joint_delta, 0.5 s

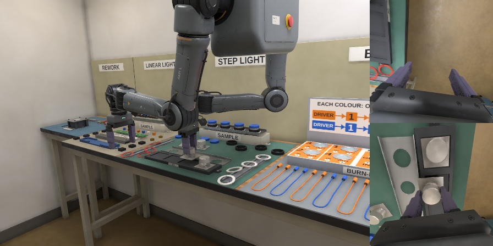R joints -4 3 -38 101 6 -96 26, 331 -29 67, -1 0 -100, -11 99 0, 44. L joints 12 -3 -2 91 -11 -104 13, 500 200 132, 0 0 -100, 0 100 0, 94. Torso joints 569. Base. Camera -465 897 450, 65 -73 -21, -76 -65 -6

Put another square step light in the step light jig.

R516489476473507508521495 L500500500500500500500500
